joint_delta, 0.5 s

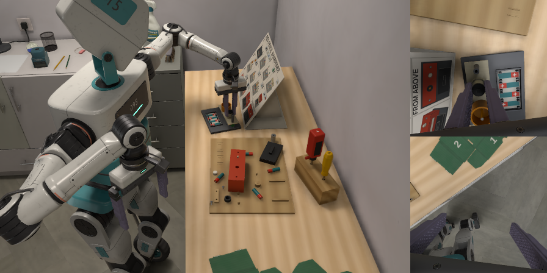R joints 125 69 -91 119 -62 111 -104, 330 -310 301, 0 0 -100, -36 -93 0, 128. L joints 101 96 -110 113 -95 82 -35, 329 480 58, 0 0 -100, -80 -60 0, 23. Torso joints 394. Base. Camera 722 -875 1094, -27 72 -64, 94 34 -3

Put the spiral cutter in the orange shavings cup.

L501501503501501503500515 B500500500
